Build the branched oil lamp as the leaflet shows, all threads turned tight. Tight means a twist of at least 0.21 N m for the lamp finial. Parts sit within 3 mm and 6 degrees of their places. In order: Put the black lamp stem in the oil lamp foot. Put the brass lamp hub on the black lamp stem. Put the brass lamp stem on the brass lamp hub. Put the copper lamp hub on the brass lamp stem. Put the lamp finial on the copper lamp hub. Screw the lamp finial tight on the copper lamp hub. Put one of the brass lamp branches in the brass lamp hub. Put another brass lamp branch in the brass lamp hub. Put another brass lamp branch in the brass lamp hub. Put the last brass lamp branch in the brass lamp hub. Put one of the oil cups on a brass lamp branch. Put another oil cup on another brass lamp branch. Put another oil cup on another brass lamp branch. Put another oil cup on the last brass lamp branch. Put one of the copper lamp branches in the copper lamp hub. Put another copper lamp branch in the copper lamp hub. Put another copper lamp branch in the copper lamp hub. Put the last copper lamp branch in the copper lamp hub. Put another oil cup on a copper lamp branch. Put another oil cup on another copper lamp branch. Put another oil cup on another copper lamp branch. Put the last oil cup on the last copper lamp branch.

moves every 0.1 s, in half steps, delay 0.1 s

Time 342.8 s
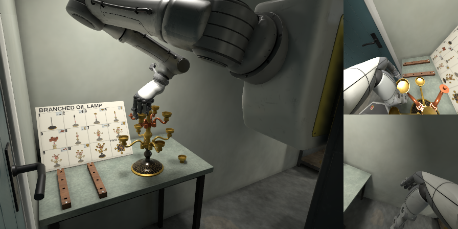C517 R597520525492600499469499595104t509490633i525612635m507613635r489613631e693477479 L471564457484595527561488578024t514479634i516425635m507451568r489453560e443474409

Lt498489498
Lt498489498
Lt498489498
Lt499495499i501506499
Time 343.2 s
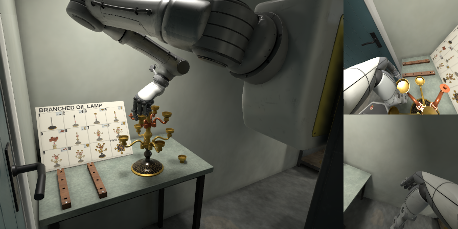C517 R597520525492600499469499595104t509490633i525612635m507613635r489613631e693477479 L471564457484595527562488578024t514479634i516425635m507451568r489453560e443474409

Lt500501500i500501500
Li500499500
hold
L504488495t500501500i500499500
L509472492i500499500
L522452493t499505500i500495500m500500501e510464504
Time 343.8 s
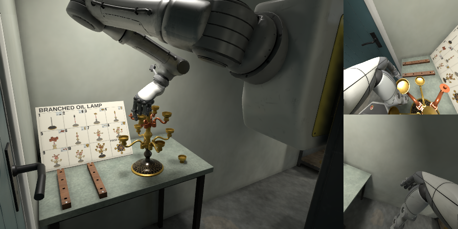C517 R597520525492600499469499595104t509490633i525612635m507613635r489613631e693477479 L471564457484595527561488578027t514480634i516423636m507451568r489453560e443474409

L542438494t499508500i501489499m500501505r500502505
L569442510500488497500i501489500m500501506
L596468530495468493500i500493500m500500506r500501506
L606506552495450488500t500501500m500500506r500501506
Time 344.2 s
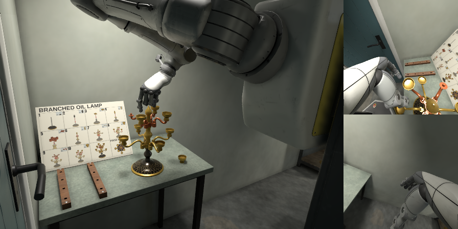C517 R597520525492600499469499595104t509490633i525612635m507613635r489613631e693477479 L482552458484595527557487581040t512487634i517412635m507452573r489455564e450466416

L605542565496442483500t500499500m500501506r500501505
L595570567499440483500i500501500r500502504e567564585
L584586565500442484500m500501503r500501502e563576574
L574596565501444487500e562588565
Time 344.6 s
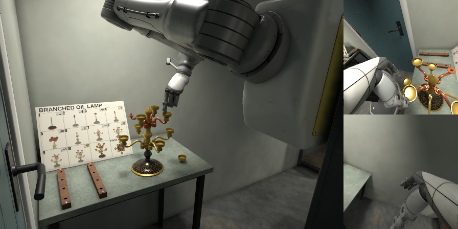C517 R597520526492600499469499595104t509490633i525612635m507613635r489613631e693477479 L500559469484597518525486596039t512487634i516411636m507453579r489456570e461473430

L566604561501446490500e560598555
L559610560501450493500e564600548
L554616560501452496500e572604542
L545620558501454496500e573608532
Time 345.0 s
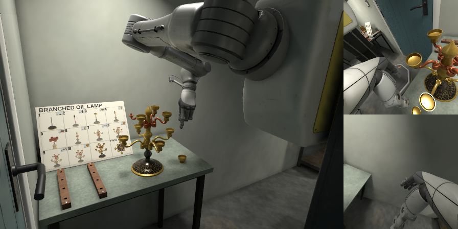C517 R597520525492600499469499595104t509490633i525612635m507613635r489613631e693476479 L514580482485598511487487598038t512487634i516411636m507453580r489457571e474490441

L539618555501456496500e581606526
L530618542503462497500e578604515
L521608534504468495500e574594506
L509586524505476497500e561574503
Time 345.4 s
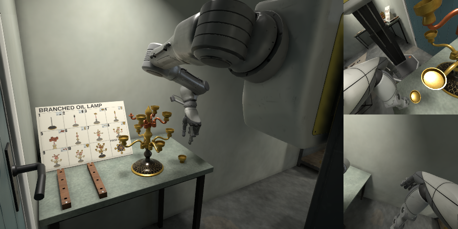C517 R597520525492600499469499595104t509490633i525612635m507613635r489613631e693477479 L523604493484599505458489590038t512487634i516412636m507453580r489457571e489511447

L501564511
L497538503503496500500
L497516497
hold
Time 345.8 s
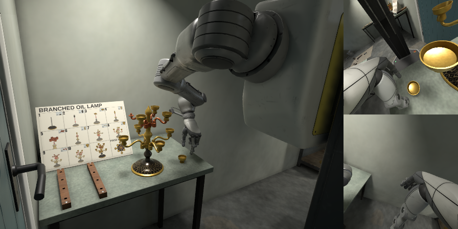C517 R597520525492600499469499595104t509490633i525612635m507613635r489613631e693477479 L524617497485599504448489584038t512487634i516412636m507453580r489457571e498522447

hold
hold
L490518494502500501500t500499500i500503500
L479538490t500497500i500505500
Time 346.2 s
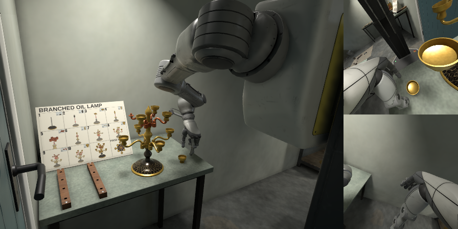C517 R597520525492600499469499595104t509490633i525612635m507613635r489613631e693477479 L524618497485599505448488584038t512487634i516412636m507453580r489457571e499524446

L476546487i500505500
L478536489503500500500i500505500
L485524490t500498500i500505500
L491512492t500498500i500506500
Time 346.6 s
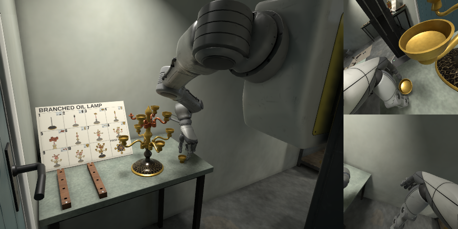C517 R597520525492600499469499595104t509490633i525612635m507613635r489613631e693477479 L520626496485599505448488584033t513484634i516417636m507453580r489457571e500529445

Lt500497500i500506500
Lt501497500i500506500
Lt501496500i500506500
Lt501496500i500506500
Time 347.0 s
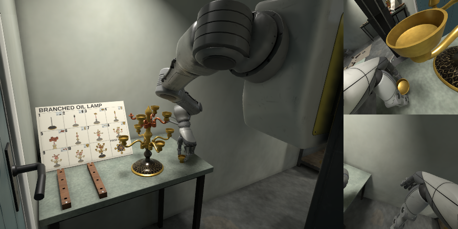C517 R597520525492600499469499595104t509490633i525612635m507613635r489613631e693477479 L519628495485599506448487584027t513482634i516423636m507453580r489457571e500530444

Lt500498500i500504499
Lt500494499i501507498m500500498r500500499
L500494497t501489498i502511497m500500496r500500497
L500488497t501487498
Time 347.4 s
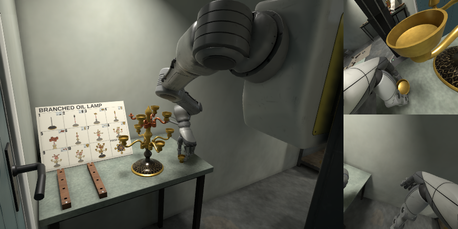C517 R597520525492600499469499595104t509490633i525612635m507613635r489613631e693477479 L519628495485599506448487584026t513481634i516426635m507453579r489457570e500530444

L500480494t501487498i501512497m500500496r500500497
L500476494t501488498m500500497r500500497
L498482496t501488498m500500497r500500497
Lt501488498m500500497r500500497
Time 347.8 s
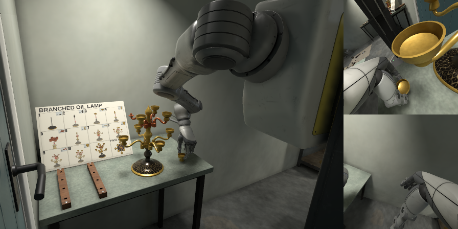C517 R597520525492600499469499595104t509490633i525612635m507613635r489613631e693477479 L519625495485599506448487584024t514480634i516426635m507453575r489457567e497528444

Lt501488498m500500497r500499497
Lt501488498m500500497r500499497
L500494494t501488498m500500497r500499497
L500476494t501488498m500499497r500499498e496484507
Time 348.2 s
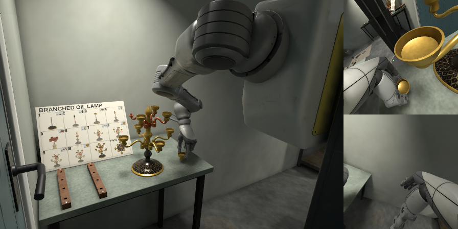C517 R597520525492600499469499595104t509490633i525612635m507613635r489613631e693477479 L519625495485599506448487584024t514480634i516426635m507453571r489456563e497527444

L500454494t501488498e481466507
L500424494t500488498r500498499e465446507
L499400492t500488498m500499499e452432503
L494374489t500488498e445414499
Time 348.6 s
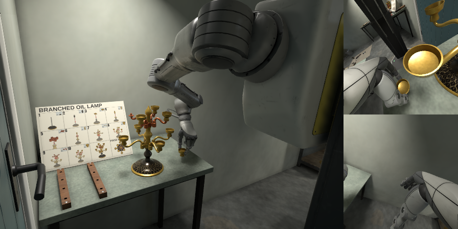C517 R597520525492600499469499595104t509490633i525612635m507613635r489613631e693477479 L519614495485599506448487584025t514480634i516426635m507452568r489454561e488516445

L489360488498498499500t500488498e447410496
L481354489498492499500t500488498e450408491
L474356488496488499500t500488498e454412483
L460358491494482498500t500488498e458418482
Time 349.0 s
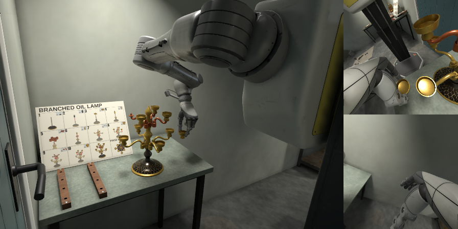C517 R597520525492600499469499595104t509490633i525612635m507613635r489613631e693477479 L517590493485599506446487583025t514480634i516426635m507451568r489453560e478501443

L447364496493476496500t500488498e460432476
L426374502491470495500t500488498e461442471
L410386506491468495500t500488498e465450470
L390410510497464497500t500488498e464466471
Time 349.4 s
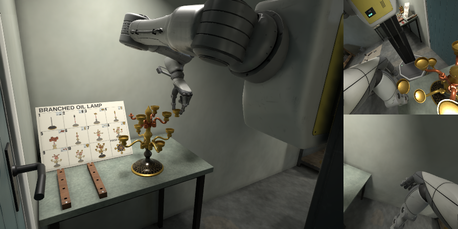C517 R597520525492600499469499595104t509490633i525612635m507613635r489613631e693477479 L507563492486599500434491574025t514480634i516426635m507451568r489453560e468485438

L376434511502462501500t500488498e464476468
L365468509503464505500t500488498e470492474
L366500505505470507500t500488498e476508479
L382528492503478505500t500488498e479524484
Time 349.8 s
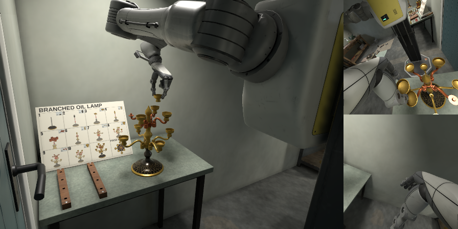C517 R597520525492600499469499595104t509490633i525612635m507613635r489613631e693477479 L483549495487599497417491555025t514480634i516426635m507451568r489453560e460479430

L405542484502486504500t500488498
L438544477t500488498
L467532477500498503500t499488498
L486516483t499488498
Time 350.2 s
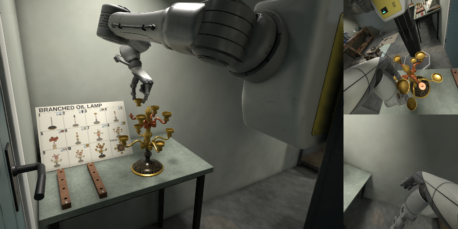C517 R597520525492600499469499595104t509490633i525612635m507613635r489613631e694477479 L463557493486599496412489545025t514480634i516426635m507451568r489453560e455484426

Lt499488498
Lt499488498
Lt499488498
Lt499488498
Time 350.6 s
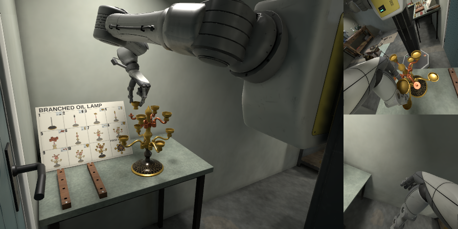C517 R597520525492600499469499595104t509490633i525612635m507613635r489613631e694477479 L461559491485599496411488545025t514480634i516426635m507451568r489453560e453485425

Lt499488498
L496498486t499488498
L487500470499500502500t499488498
L480504459t499488498
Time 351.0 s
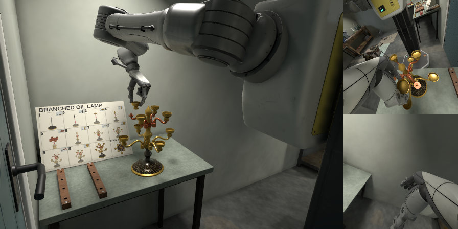C517 R597520525492600499469499595104t509490633i525612635m507613635r489613631e694477479 L461559491484599496412488545025t514480634i516426635m507451568r489453560e453484424

L479504460497500500500t499488498
L484504470t499488498
L492506482t499488498
L498508490t499488498e503502505
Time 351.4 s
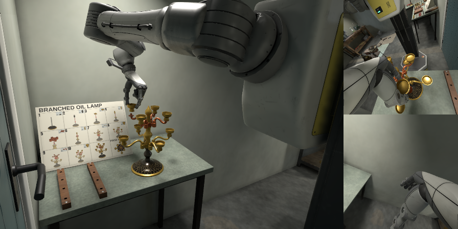C517 R597520525492600499469499595104t509490633i525612635m507613635r489613631e694477479 L457560484484599495412488545025t514480634i516426635m507451568r489453560e448484419

L500512494t499488498
L500514497t499488498
L501516496t498488498
L500512497t498488498
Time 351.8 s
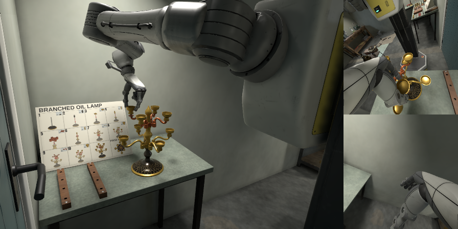C517 R597520525492600499469499595104t509490633i525612635m507613635r489613631e694477479 L457563483484599494412488545025t514480634i516426635m507451568r489453560e448485419

Lt498488498
Lt498488498
Lt498488498
Lt498488498
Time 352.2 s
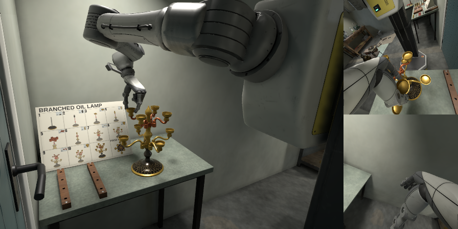C517 R597520525492600499469499595104t509490633i525612635m507613635r489613631e694477479 L457565483484599494412488545025t514480634i516426635m507451568r489453560e448486419

Lt499494499i501506499
L501498496t500499500i500501500
Lt500501500i500499500
Li500499500
L497488495t500501500i500499500
L495472490i500499500
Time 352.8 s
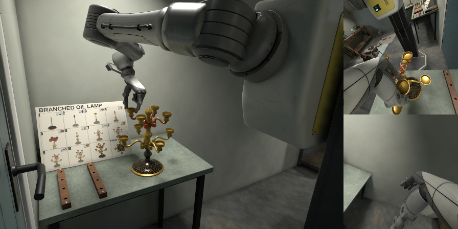C517 R597520525492600499469499595104t509490633i525612635m507613635r489613631e694477479 L457564483484599494412488545028t513482634i516425635m507451568r489453560e448485418

L492448485t499504500i500495500m500500501
L490424481t499507500i500487500m500501506r500502505e493462486
L485408481m500502508r500503507e496452486
L481406486t499503500i500493500m500502508r500503507e502454491
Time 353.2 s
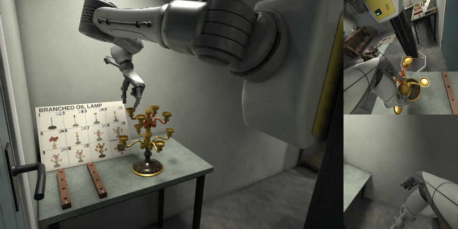C517 R597520525492600499469499595104t509490633i525612635m507613635r489613631e694477479 L455553480484599495412488545037t512487634i516416636m507452571r489455563e446477414

L482420490499500502500t500499500m499500506r500501506
L487440491m499500504
L492464493t500498500m500499503r500500503
L495484496m500500502
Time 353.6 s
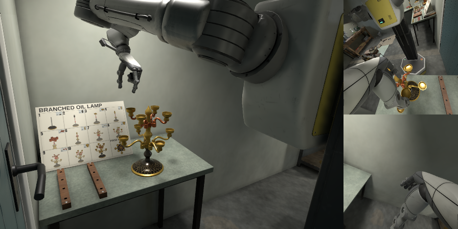C517 R597520525492600499469499595104t509490633i525612635m507613635r489613631e693477479 L452538479483598494412487545039t512487634i516412636m506453579r489456570e446471412

hold
hold
hold
L501498496
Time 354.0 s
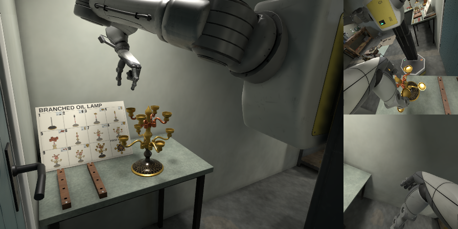C517 R597520525492600499469499595104t509490633i525612635m507613635r489613631e693477479 L452537479483598494412488545038t512487634i516412636m507453580r489457571e446471412

hold
hold
hold
hold
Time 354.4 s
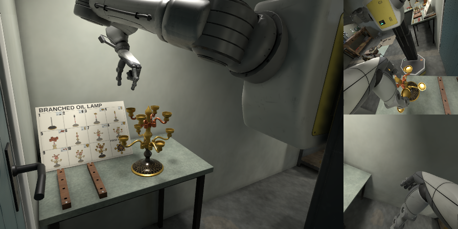C517 R597520525492600499469499595104t509490633i525612635m507613635r489613631e693477479 L452537479483598494412488545038t512487634i516412636m507453580r489457571e446471412

hold
hold
hold
hold
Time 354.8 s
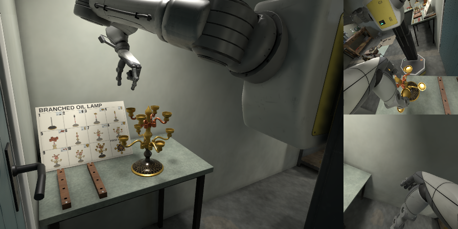C517 R597520525492600499469499595104t509490633i525612635m507613635r489613631e693477479 L452537479483598494412488545038t512487634i516412636m507453580r489457571e446471412

done
